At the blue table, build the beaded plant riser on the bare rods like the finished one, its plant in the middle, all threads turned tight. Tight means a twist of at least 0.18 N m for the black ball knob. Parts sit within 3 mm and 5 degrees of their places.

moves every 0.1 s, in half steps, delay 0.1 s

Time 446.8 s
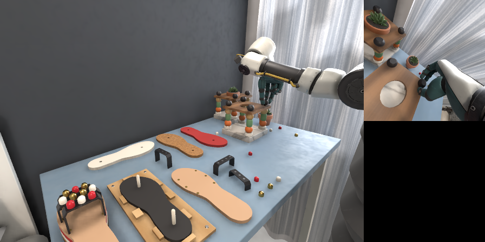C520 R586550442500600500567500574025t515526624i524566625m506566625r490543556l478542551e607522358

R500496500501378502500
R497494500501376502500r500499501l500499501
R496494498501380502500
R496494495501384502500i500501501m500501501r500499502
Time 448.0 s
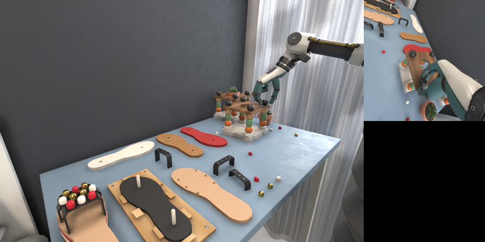C520 R586551442501600500401501511027t515526624i524569625m506568625r490542560l478541554e650507374

R499494498501398502500
R498496497501402502500i501500500
R496496495500432500500
Ri500501500r500499501
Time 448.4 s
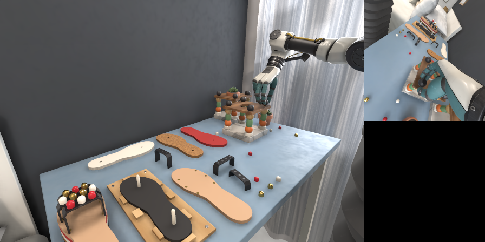C520 R586550442499600500421499438026t515526624i524567625m506568625r490542561l478540555e629502384

Rt500499500r500500502l501500502
R504496495r500500502
Rr500500502
R500496497500500500500r500500502l500500502
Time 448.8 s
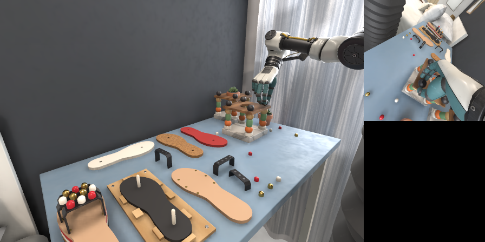C520 R586550442500600500425500433027t515526624i524568625m506568625r490541562l479540556e625501386

hold
Rr500500502l500500502
Rt500505500i500496500m500496500r500499502
R499496496500504500500
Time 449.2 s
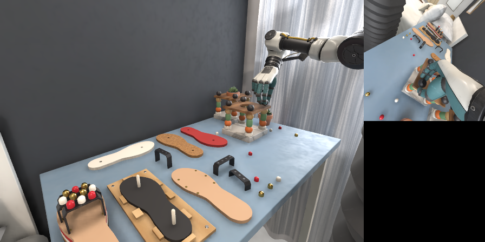C520 R586550442500600500426500433027t515526624i524568625m506567625r490541565l478539559e625500386

R500496497502526499500i500496500
R502496499502564499500t500508498m500496498
R503496498500594500500t502520493i499492497m500490495r500500497l501500498
R502496496500604500500t503528489i498487496m500486494
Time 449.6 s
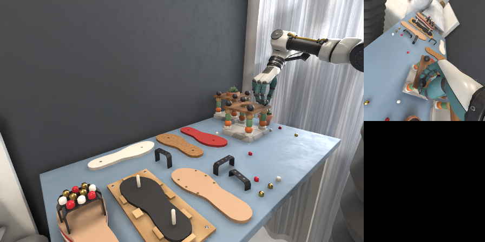C520 R586550442501600500409501458020t515530624i524565625m506564625r490540566l478539559e632503383

R501496494501602502500t503523491i498488496m500487495r500500497l501500497
R499496496501598502500t504523492i498487496m499486495r500500497
R499496496501596502500t504521493i498488496m499487495l500500498
R499496498500594500500t504518494i498489497m499488495r500500497l500500498
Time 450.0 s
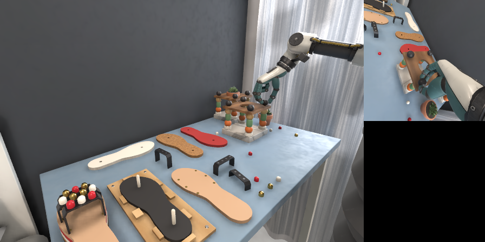C520 R586550442500600500404501527017t514532623i525564625m506564625r490540562l479540556e652507373

R499498498502596499500t503515495i498492498m500491496r500500497l500500498
R499498498502600499500t503511496i498494498m500493497l500501498
R499498498502606499500t502509497i498495498m501494498r500501497l500501498
R499498498502612499500t501508498i498494498m500495498l500501498
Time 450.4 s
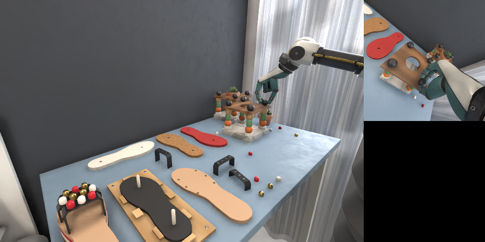C520 R586550442500600499442500582018t516531624i524565625m506563625r490540559l479540553e651516362

R499496498500616497500t501512497i498492498m500493498
R500496500500620497500t501517495i498490497m500491497r499501499l500501499
R500498500500620497500l500501499
R500498497500622497500i499492497m500493497r500501499
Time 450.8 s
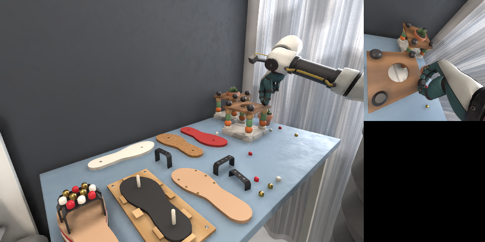C520 R586550442499600500521501598018t516530624i523564625m506562625r490541557l478541552e628525354

R500498497500620497500t501515495i499493498m500494498r500501499
R502496499500618497500t501514496m500495498
R502496499500586497500i499494498
R502496499502540499500t501514496r500501500
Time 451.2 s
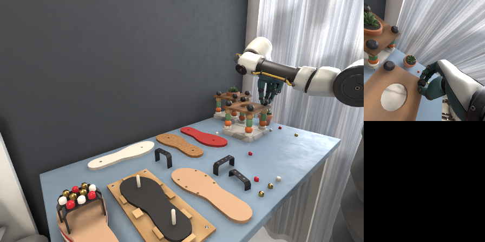C520 R586550442500600500582500557018t516530624i524563625m506562625r490542556l478542551e605520360

Rt501513496i499495499
Rm500496498
hold
Rt501509498i499497499m500497499
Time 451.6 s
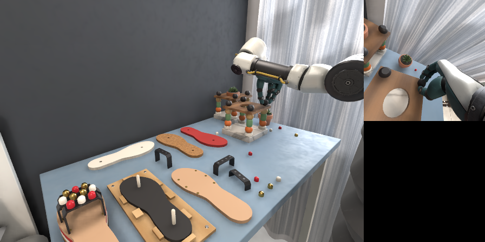C520 R586550442500600500591500542018t515530624i524563625m506562625r490543556l478542551e601518362

R502496499500494500500t500502500i500499500m500499500
R502496499498478501500t500499500i500502500m500502500
R502498499498438501500t500497500i500504500m500504500
R500498497500400500500m500503500
R502498496501382502500i500501500
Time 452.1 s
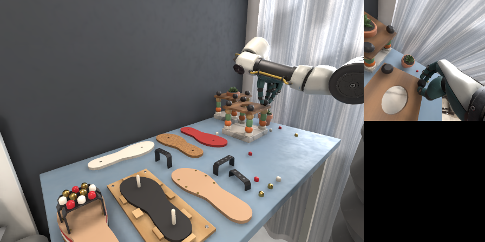C520 R586550442500600499586500551021t516528625i524564625m506563625r490543556l478542551e605520360

R500496497501378502500
R499496498501380502500m500502500r500499502l500499501
R498496497501380502500
R498494497501384502500i500501500r500500503l501497503
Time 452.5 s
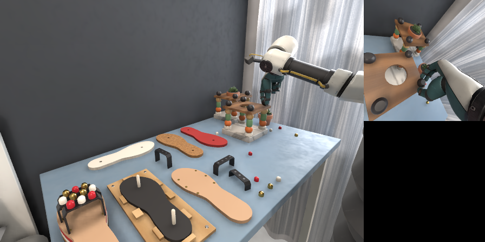C520 R586550442501600499512501599025t515526624i524566625m506566625r490543556l478542551e627525354

R498494497501386502500r500500503
R498494497500390503500l501499502
R496494495500396503500l500500501
R495496496500402503500r500499501
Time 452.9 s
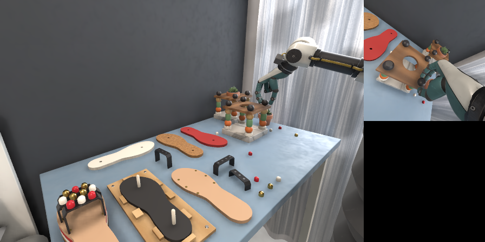C520 R586550442502600500445501583027t515526624i524568625m506568625r490542560l479539554e650516362

R496496498500404503500r500499501l500500501
R497494500500404503500
R499494498500404503500r500499501l500501501
R498494497498400501500
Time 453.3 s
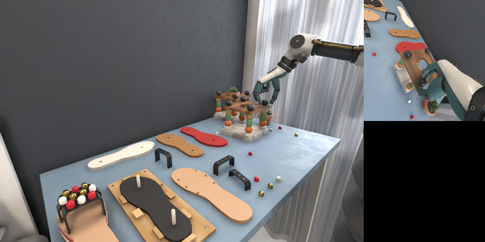C520 R586550442501600500402501521027t515526624i524568625m506568625r490541561l478539555e652507372

R498494497498400501500
R496494498498398501500i500499500
R498494497500412500500
R496494495500448500500
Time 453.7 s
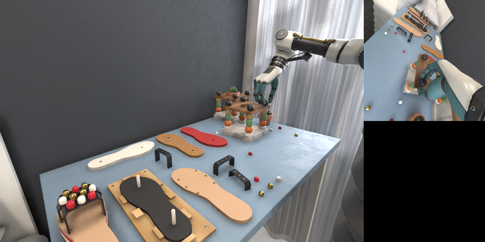C520 R586550442500600500412500452027t515526624i524567625m506568625r490541562l478540556e633503383

Rr500500502l501500502
Ri500501500l501499502
Rr500500502l501499503
Rt500503500i500497500m500497500r500500503
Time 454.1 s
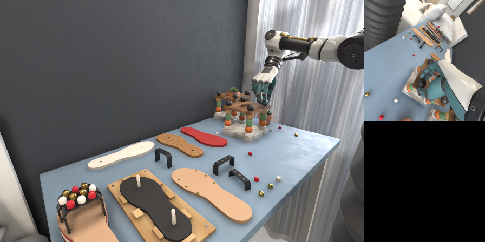C520 R586550442500600500426500433027t515526624i524567625m506568625r490540563l479540557e625501386

R498496497500502500500t500508498i499497499m500497499r500500502
R498496497500508500500t500502500i500499500m500498500l500500501
R500498497500540500500t500509498i499497499m500496499
R502498496502578499500t502524492i499489497m499489496r500500498l500501498
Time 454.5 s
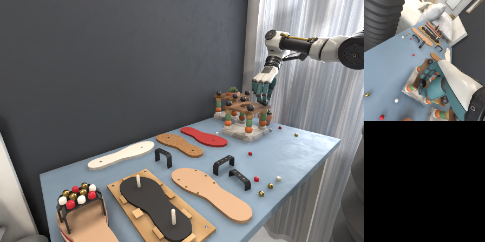C520 R586550442500600500424500435022t516529624i524565625m506566625r490540566l479539559e625501385

R504496495502600499500t504538482i497481493m499482491r500500497l501500497
R501496494501602502500t506537482i497480493m499481491l501500497
R499496496500600503500t506533485i497481494m500482492r500500497l501500497
R498496497501596502500t506530487i498483494m500484493r500500497
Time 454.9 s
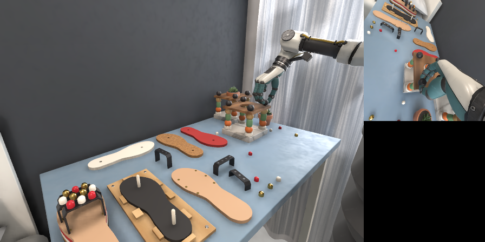C520 R586550442501600500402501483016t513533623i524564624m506564624r490540564l479539557e646506377

R499498498500594500500t506526489i498486495m500486494l500500498
R499498498502596499500t505519493i498490497m499490496r500500497l500500498
R499498498502600499500t505512496i498493498m499493498l500500498
R499498498502602499500t504508498i498495499m500496499r500501497l500501498
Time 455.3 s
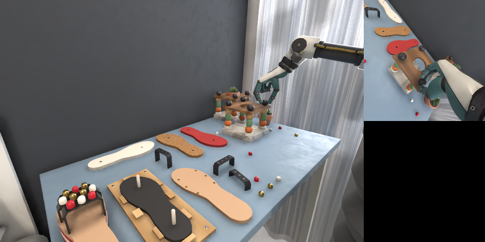C520 R586550442500600499417501555016t514532623i524564625m506564625r491540560l479539554e654511367

R499498498502608499500t503505499i499496499m500497499
R499498498502612499500i499496499r499501498l500501499
R500500500500618497500t501508498i499494498m500496498r499501499l500501499
R500500500500620497500t501511497i499493498m500495498
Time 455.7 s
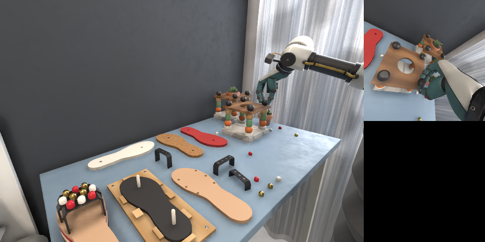C520 R586550442499600500476500597019t516530624i524565625m506564625r490541557l479540552e639523356

R499498498500622497500t501514496r500501499l500501499
R499498498499622498500t502516495i498492498m500495498r500501499
R500498500498622497500
R502498499499610496500t502517495i498492498m500494499
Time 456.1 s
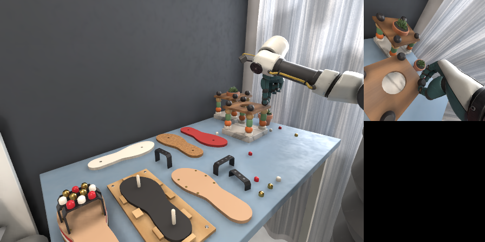C520 R586550442499600500558501582018t515530624i524563625m506563624r490542556l478542551e613524356

R500498497500568497500t503516495m500495499r500501500
hold
Rt503514496i499494498m500496498
R503498498t503512497m500497499
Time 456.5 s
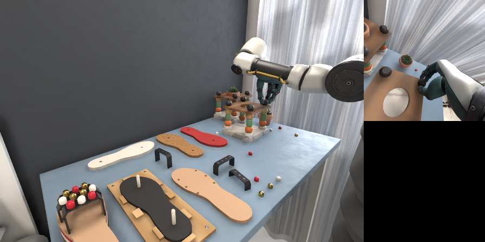C520 R585550442500600501591500542017t515530624i524563625m506562625r490543556l478542551e602518362

Rt502511497i499495498m500498499
Rt501505499i499498500m500499500
R502498499499494498500t499500500i500501500m500501500
R502498499499464498500t500498500i500502500m500502500
R502500499498422501500t500497500i500504500m500504500
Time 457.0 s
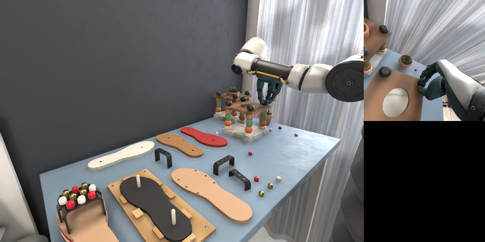C520 R586550442500600500591500542019t516529624i524563625m506562625r490543556l478542551e602518362

R502500496498392501500i500503500
R502496496501380502500
R500494497501376502500
R499494498501378502500m500501500r500499502l500499501
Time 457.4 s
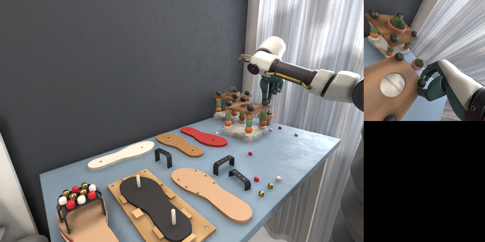C520 R586551442500600499545501589026t516526625i524567625m506566625r490543556l478542551e617525355

R496496498501380502500r500498503l500499504
R498496497501384502500i500501500m500501500r500499503l500499503
R498496497501388502500r500497504
R498494497500394503500l501498503
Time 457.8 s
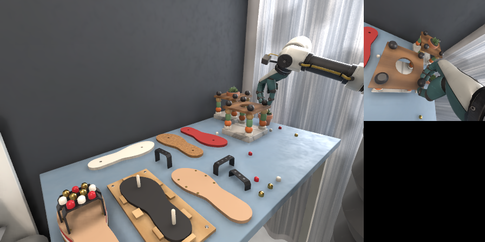C520 R586551442501600500464501593027t516526624i524567625m506567625r490542559l478540554e642521358

R496494498500398503500r500498503
R496494498500402503500r500500502
R496494498500404503500l500500501
R499494498500404503500r500501501l500501501
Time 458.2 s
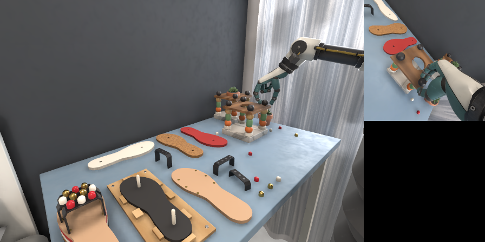C520 R586551442501600500411501546027t516525624i524568625m506567625r490539563l479539556e654510368

R499494498500402503500r500501501
R499496498500400500500
R496496498500398500500l500500501
R496496498500396500500
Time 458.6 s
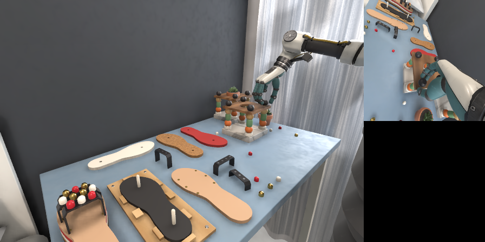C520 R586551442501600500402501480028t516525624i524568625m506568625r490540564l479539557e643505378

R496494495500426500500
R498494494500464500500r500500501
Rl501500501
Rr500500502
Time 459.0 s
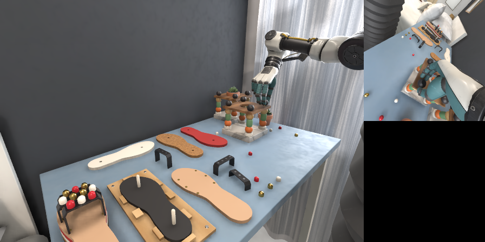C520 R585550442500600500425500434027t516525624i524568625m506568625r490540564l478539558e625501385

hold
Rt499505500i500496500m500496500l500500501
R499496498500502500500
R499496498500518500500i500496500
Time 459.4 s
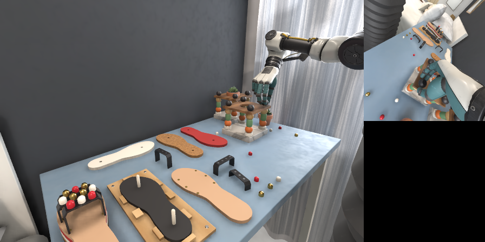C520 R586550442500600500425500434026t515526624i524567625m506567625r490540566l479539559e625501385

R500496497500556500500t501510497i499497499m500497499r500500499l500500499
R502496496502590499500t502524491i498491497m500491496r500500497l500500497
R504496495500602500500t504531487i498487495m500487494l501500497
R502496496501602502500t504525490r500500497
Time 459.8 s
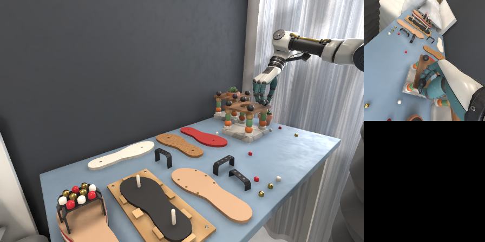C520 R586550442501600500407501463019t515531624i523565625m506565625r490540565l479539559e637504381

R499496496501598502500t504524491i498486496m499486494r500500497l501501498
R498496497500594500500t504523491i498487496l500500498
R499496498500594500500t504521493i498488497m499487495r500500497l500500498
R499496498502596499500t504519494i498490497m500490496r500500497l500500498
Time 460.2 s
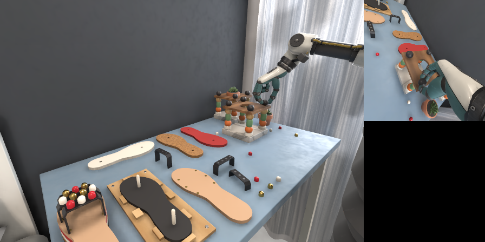C520 R586550442500600500403501523017t514532623i524564625m506565625r490540562l479540556e654508371

R499496498502600499500t503516495i498492498m500492497l500501498
R499498498502604499500t502513496i499493498m500494498r500501497l500501498
R499498498502610499500t502511496i499494498m500495498l500501498
R500498500502614499500t502508498i499495499m501496499
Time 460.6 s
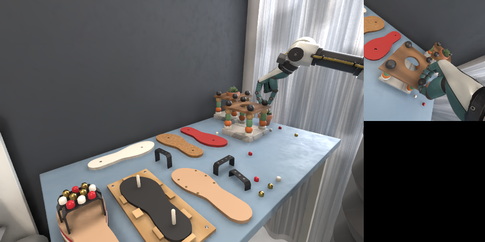C520 R586550442500600499447501585017t515532624i524565625m505564624r491540558l479540553e648518360

R500498500500618497500r499501499l500501499
R500496500500620497500t501512497i498493498m500495498
R500498500500622497500t501514496r499501499
R500498500500620497500t501513496r500502499
